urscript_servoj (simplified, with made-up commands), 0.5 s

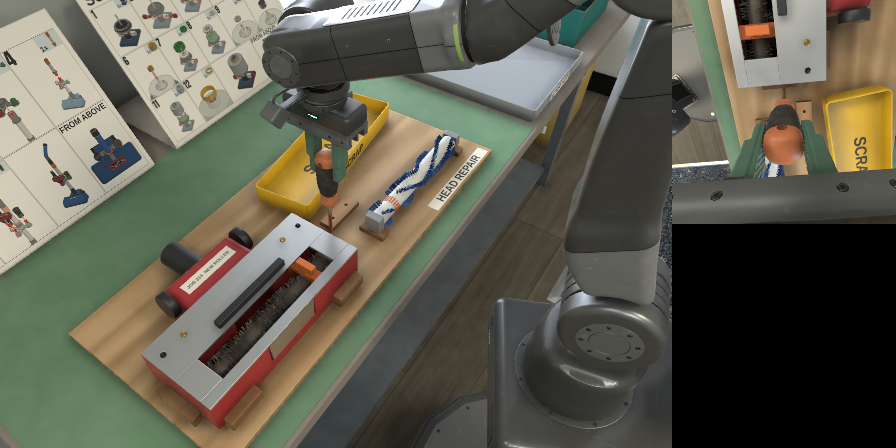R joints 13 19 90 0 71 103, 450 -158 1059, 0 0 -100, 90 -44 0, 32. Torso joints 444. Base. Camera 306 434 1600, 15 -66 -74, -98 -19 -3
servoj([0.2288, 0.3277, 1.5766, -0.0006, 1.2369, 1.7995])
rq_move(181)
set_torso([0.444])
set_base([0.000, 0.000, 0.0000])

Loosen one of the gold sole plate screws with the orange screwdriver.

servoj([0.2384, 0.2992, 1.5193, 0.0052, 1.3177, 1.8913])
rq_move(205)
